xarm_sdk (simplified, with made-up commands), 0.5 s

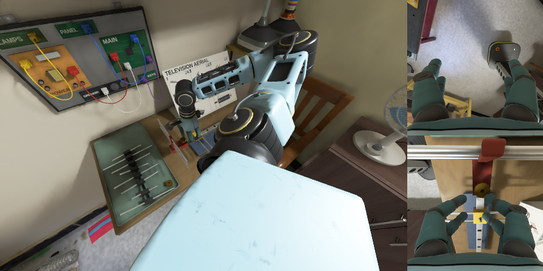R 293 -394 920, 1 1 -100, 86 -51 0, 29, tips 19 -22 131, 19 23 131, -19 22 131, -19 -22 131. L 305 441 1111, 0 0 -100, 0 -100 0, 112, tips 19 66 131, 19 -66 131, -19 -66 131, -19 66 131. Base. Head -66 52. Camera 83 -67 1416, 25 -56 -79, -91 -41 0
right.set_servo_cartesian([293.0, -393.7, 920.2, 179.7, -0.6, 59.6])
right.set_gripper_position(219)
right.move_thumb(18.6, -21.7, 131.0)
right.move_index(18.6, 23.3, 131.2)
right.move_middle(-18.6, 21.9, 131.0)
right.move_ring(-18.6, -22.5, 130.9)
left.set_servo_cartesian([304.7, 440.8, 1111.0, 179.8, 0.1, 0.0])
left.set_gripper_position(850)
left.move_thumb(18.6, 66.0, 131.1)
left.move_index(18.6, -66.1, 131.0)
left.move_middle(-18.6, -66.1, 131.0)
left.move_ring(-18.6, 66.1, 131.1)
base.move(0.0, 0.0, 0.0)
head.move(-66.1, 52.0)

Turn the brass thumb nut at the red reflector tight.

right.set_servo_cartesian([319.6, -396.1, 914.5, 180.2, -0.4, 59.5])
right.set_gripper_position(208)
right.move_thumb(19.0, -22.1, 131.2)
right.move_index(18.6, 22.1, 130.8)
right.move_middle(-18.6, 22.1, 130.7)
right.move_ring(-18.6, -22.7, 130.8)
left.set_servo_cartesian([304.8, 439.3, 1111.8, 179.9, 0.0, -0.1])
base.move(-0.1, -0.1, 0.0)
